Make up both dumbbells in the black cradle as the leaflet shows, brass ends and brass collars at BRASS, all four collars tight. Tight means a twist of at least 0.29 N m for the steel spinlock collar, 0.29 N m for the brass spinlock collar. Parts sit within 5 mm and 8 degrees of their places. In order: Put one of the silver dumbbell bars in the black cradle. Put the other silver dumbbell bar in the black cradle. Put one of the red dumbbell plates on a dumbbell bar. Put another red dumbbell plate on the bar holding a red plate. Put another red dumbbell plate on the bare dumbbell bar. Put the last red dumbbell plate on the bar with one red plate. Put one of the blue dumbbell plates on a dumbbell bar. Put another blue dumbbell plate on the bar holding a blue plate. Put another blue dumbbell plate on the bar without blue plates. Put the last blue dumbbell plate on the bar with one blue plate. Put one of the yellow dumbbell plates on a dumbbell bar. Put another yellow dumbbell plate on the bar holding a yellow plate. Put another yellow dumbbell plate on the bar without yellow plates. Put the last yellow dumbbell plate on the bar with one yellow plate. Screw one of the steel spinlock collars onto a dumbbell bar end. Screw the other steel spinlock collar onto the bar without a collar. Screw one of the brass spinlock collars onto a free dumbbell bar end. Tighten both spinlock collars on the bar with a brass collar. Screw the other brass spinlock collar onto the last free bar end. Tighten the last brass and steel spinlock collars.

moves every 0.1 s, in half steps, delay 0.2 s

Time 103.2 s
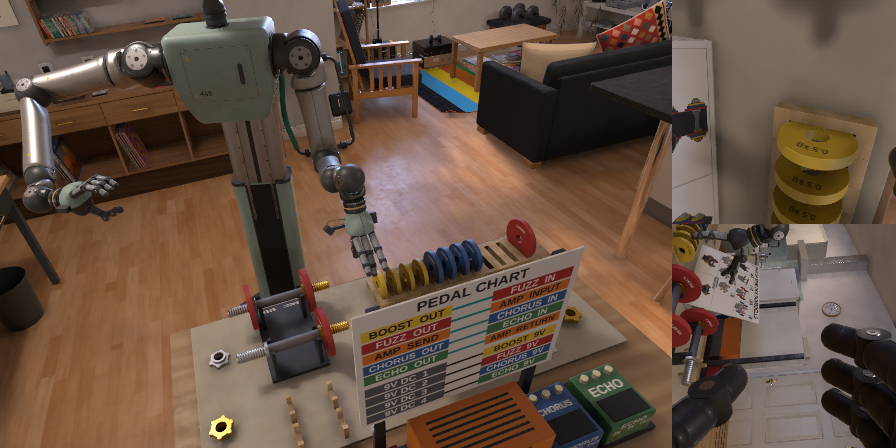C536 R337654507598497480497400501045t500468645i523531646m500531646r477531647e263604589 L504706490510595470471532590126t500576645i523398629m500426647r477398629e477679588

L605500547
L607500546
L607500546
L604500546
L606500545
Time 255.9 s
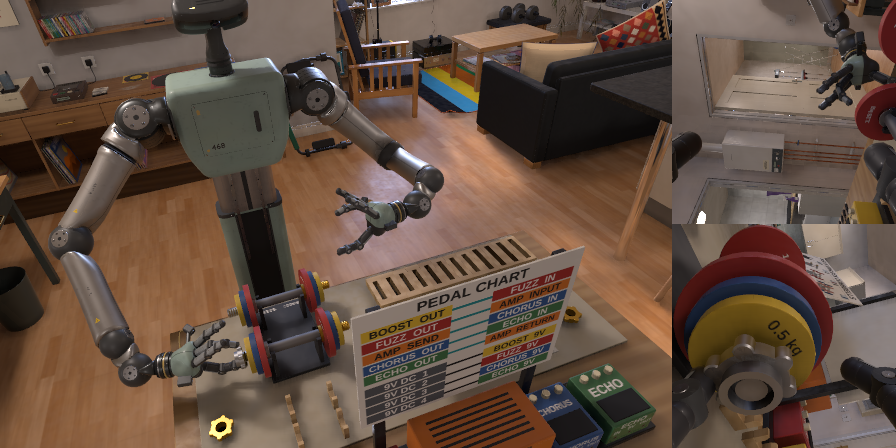C536 R419717427599501512503402481076t500449645i523602629m500543646r477600632e319663477 L488673481412497452497600498100t500560645i523398629m500442646r477398629e528678588

R500454503498500497500t500506500r500503498
R502468496t500508500r500503497
R501484494497500500500t500510500
R501496494t500509500r500502498
Rt500507499
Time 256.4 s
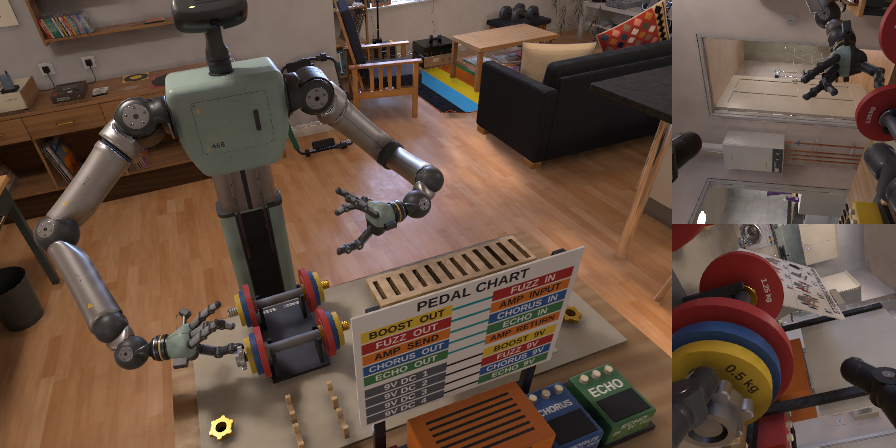C536 R418708431599500512502402482074t500451645i523602629m500543646r477601631e311658479 L488673481412497452497600498100t500560645i523398629m500442646r477398629e529677588

hold
Rt500503500
hold
R501494489497500500500t500501500
R508482474496500498500t500499500
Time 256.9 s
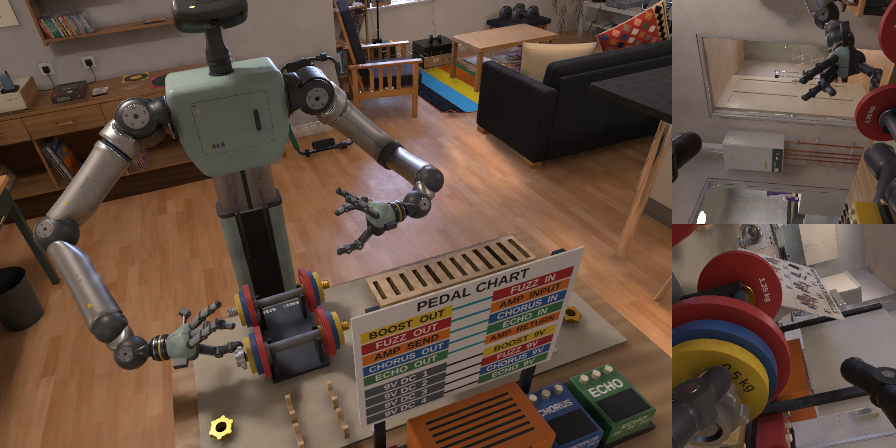C536 R419708430599500512502402482066t500459644i523602629m500543646r477601631e311658479 L488673481412497452497600498100t500560645i523398629m500442646r477398629e529677588

R514482459494502499500
R516494449494502499500t500497501
R516514455494500499500t500495501
R514532466t500494501
R509542483497500500500t500493500
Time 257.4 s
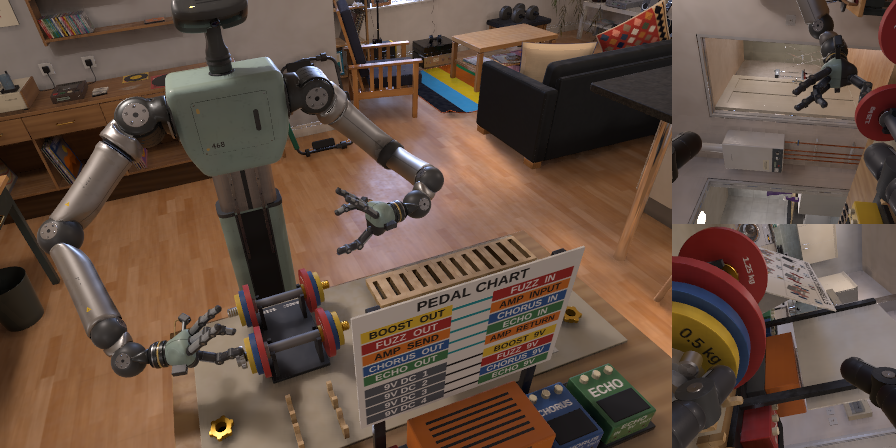C536 R422705421599499512501401485065t500460645i523602629m500543646r477601630e315657475 L488674481412497452497600498100t500560645i523398629m500442646r477398629e529677588

R503548500496500498500t500492500
R498548520t500492500
R491542537497500500500t500493500
R486526551t500495500
R484506558499500498500
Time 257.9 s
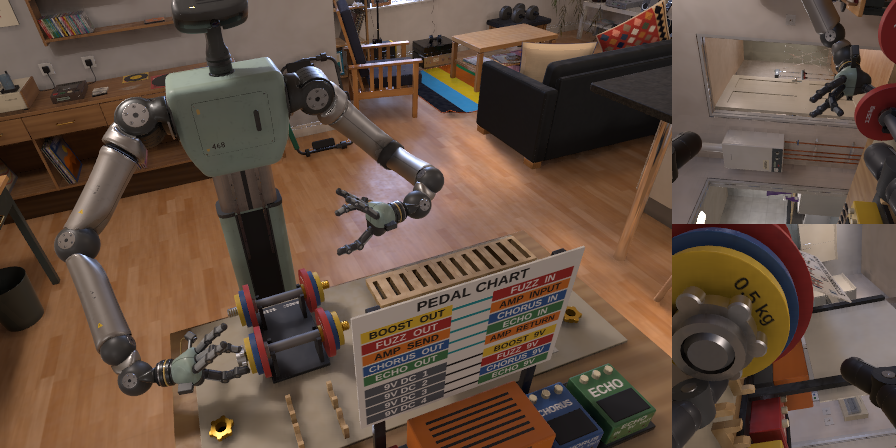C536 R423716419599499512500401489070t500455645i523602629m500543646r477601630e325662473 L488674481412497452497600498100t500560645i523398629m500442646r477398629e529677588

R483486553497500500500
R487468545497500500500t500503500
R492458526496500498500t500504500
R499452508t500506500
R506454488496500498500t500508500
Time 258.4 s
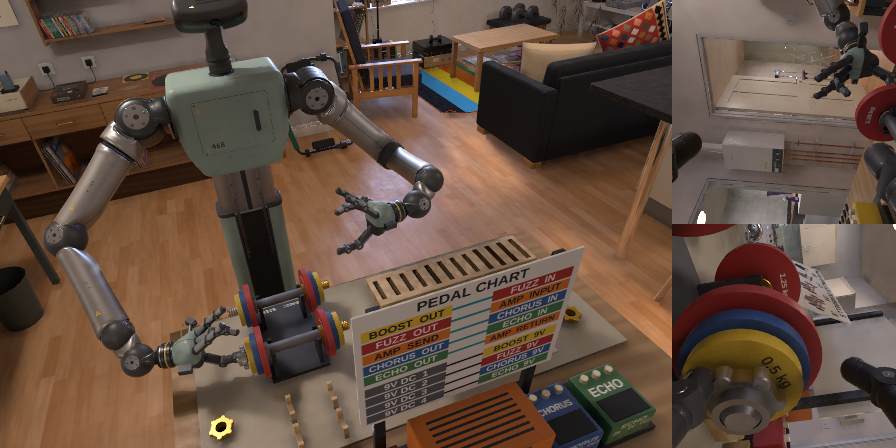C536 R419714432599499512500400492076t500449645i523602629m500543646r477601630e315662479 L488673481412497452497600498100t500560645i523398629m500442646r477398629e529677588

R511458469t500510500
R514472453495500496500t500510500
R519490440492502496500t500509500
R519518450493502498500t500502500
R515534463494502499500
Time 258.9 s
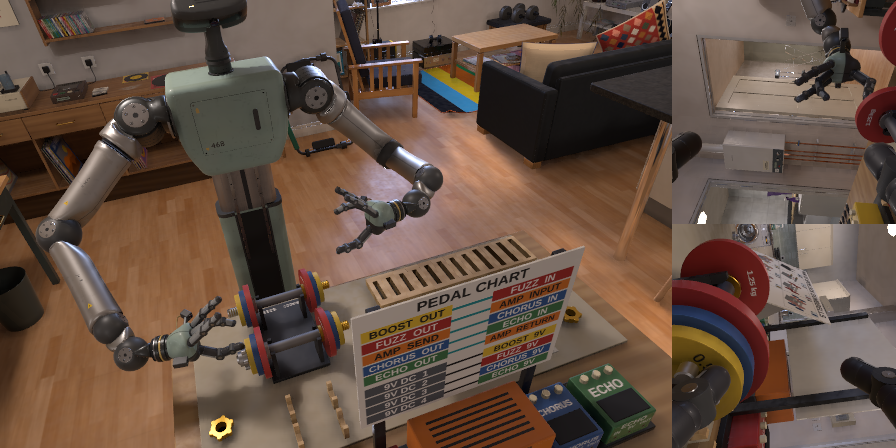C536 R421704426599498513498400494066t500459644i523602629m500543646r477601630e313658477 L488673482412497452497600498100t500560645i523398629m500442646r477398629e529677588

R506542482494500499500t500495501
R500548503496500498500t500493501
R494546522496500498500t500491501
R489542541t500490501
R488534543500500500500t500491500
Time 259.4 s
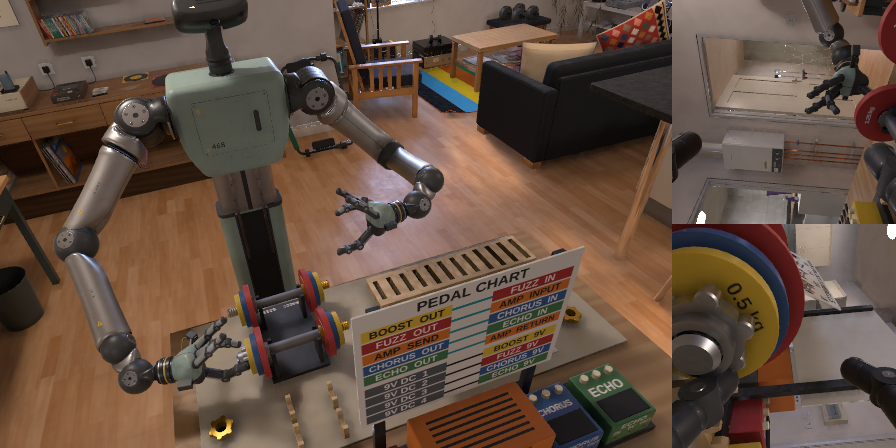C536 R423713419599497512497400499063t500462645i523602629m500543646r477602630e325662473 L488674481412497452497600498100t500560645i523398629m500442646r477398629e529677588

R489530529
R487524513
R480516503t500501500
R480510500t500503500
hold
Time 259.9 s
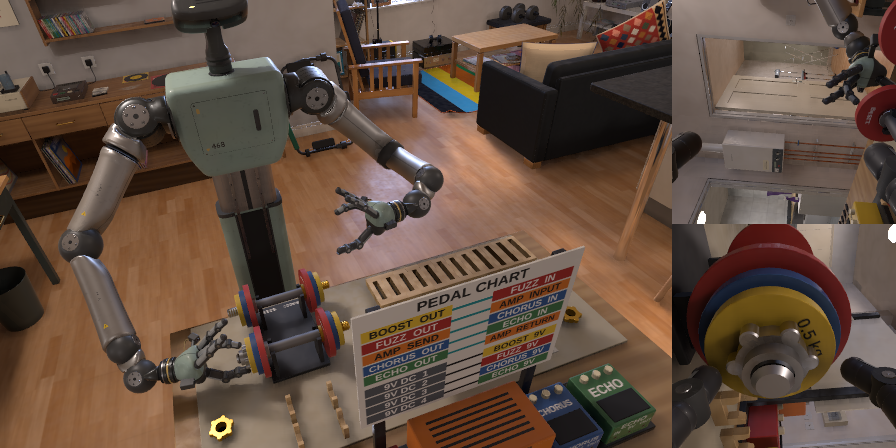C536 R421721425599497512497400500073t500452645i523602629m500543646r477602630e324666476 L488673481412497452497600498100t500560645i523398629m500442646r477398629e528677588

R496500501
hold
Rt500501500
R492498499
R475498494
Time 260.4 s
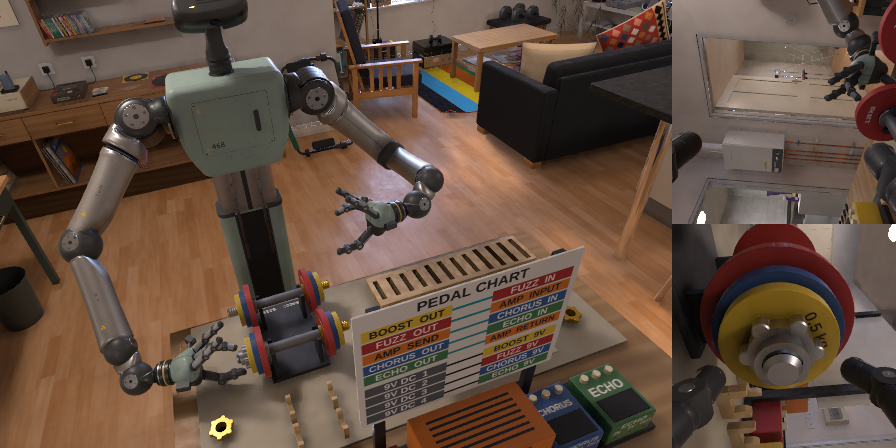C536 R418722425599497512497400500071t500454645i523602629m500543646r477602630e324666476 L488673481412497452497600498100t500560645i523398629m500442646r477398629e529677588

R462482497
R459452509
R463428521
R468410530e422448520
R472404539
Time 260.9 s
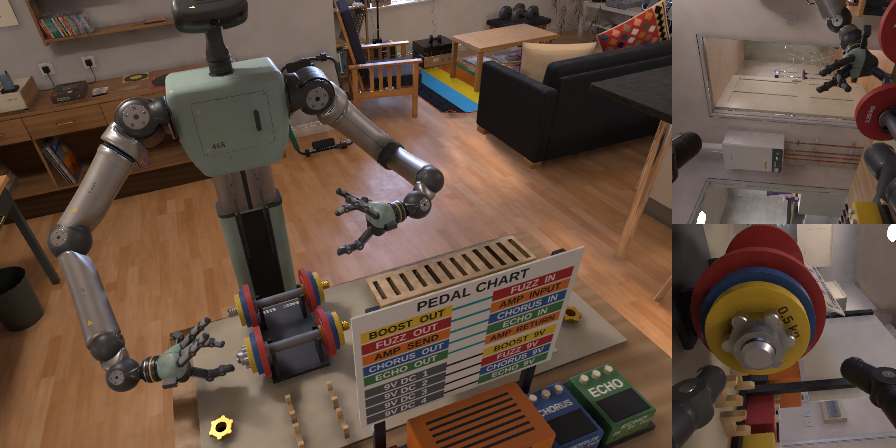C536 R411716425599497512497400500070t500455645i523602629m500543646r477602630e318663478 L488674481412497452497600498100t500560645i523398629m500442646r477398629e529677588

R474404545
R478410553
R478414560
R478418566
R478424570
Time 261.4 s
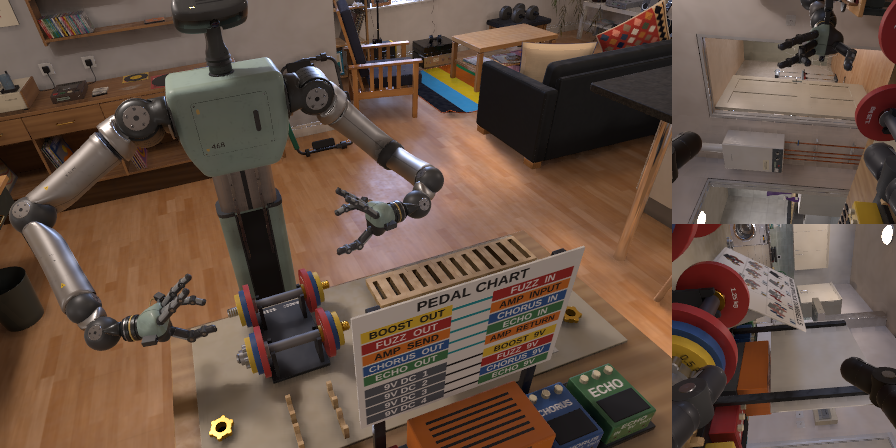C536 R404694435599497512497400500070t500455645i523602629m500543646r477602630e297648486 L488673481412497452497600498100t500560645i523398629m500442646r477398629e529677588

R483436563
R488452550
R493470531
R497488512
hold
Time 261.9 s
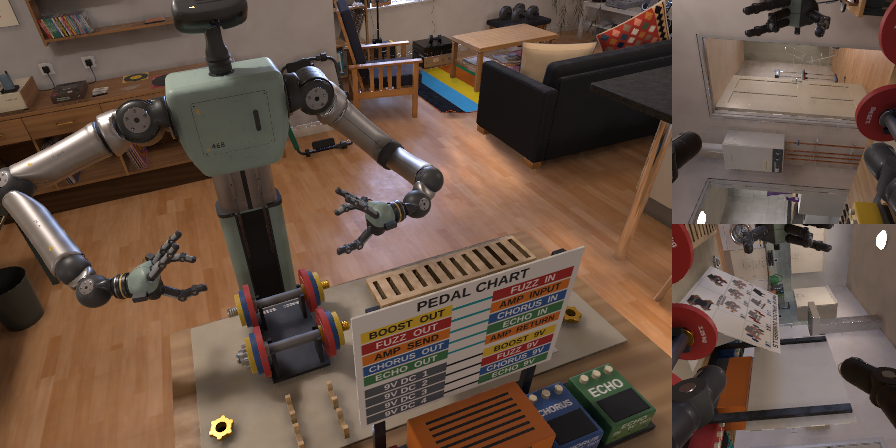C536 R400674452599497512497400500070t500455645i523602629m500543646r477602630e284632497 L488673481412497452497600498100t500560645i523398629m500442646r477398629e529677588

hold
R500498503
B500503504
B500510515
B500521531
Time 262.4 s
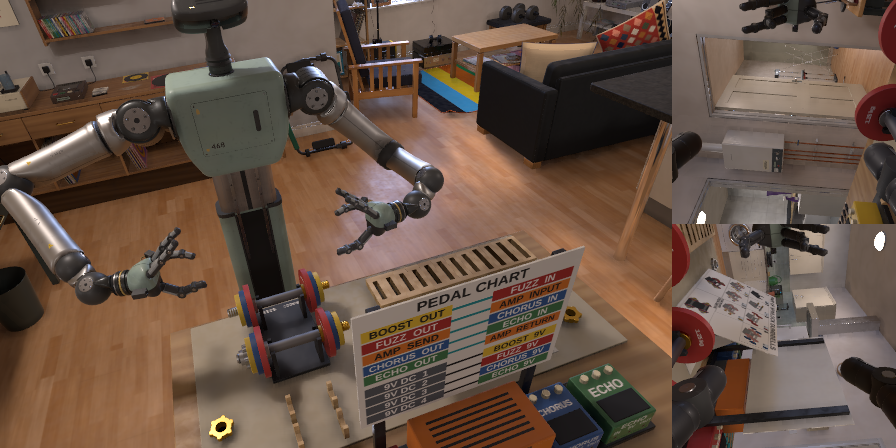C536 R400674452599497512497400500070t500455645i523602629m500543646r477602630e283631497 L488673481412497452497600498100t500560645i523398629m500442646r477398629e529677588

B499532547
B498541558
B498546565
B498548569
B498546568
